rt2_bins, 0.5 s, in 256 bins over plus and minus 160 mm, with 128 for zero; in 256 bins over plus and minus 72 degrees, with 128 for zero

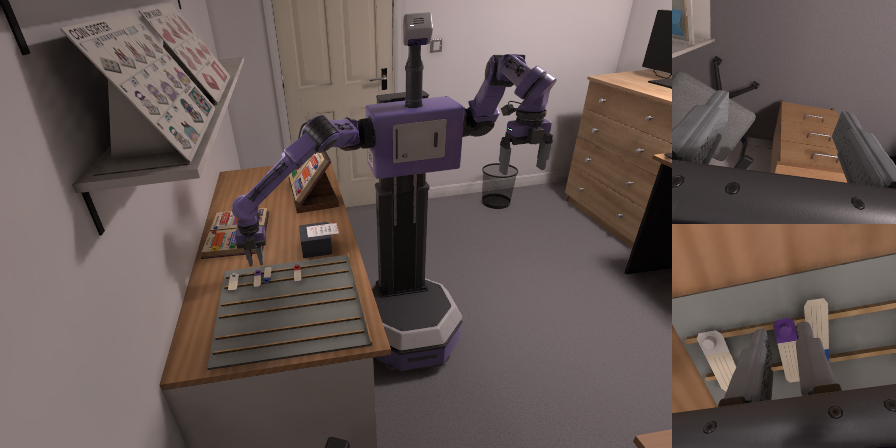R 346 -638 63, 0 0 -100, 1 100 0, 25. L 589 139 410, 0 0 -100, 0 100 0, 94. Base. Camera 1563 -453 884, -86 7 -51, 13 99 -8

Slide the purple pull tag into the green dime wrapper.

0 128 127 110 128 128 128 187 128 128 128 128 128 128 0 128 128 128
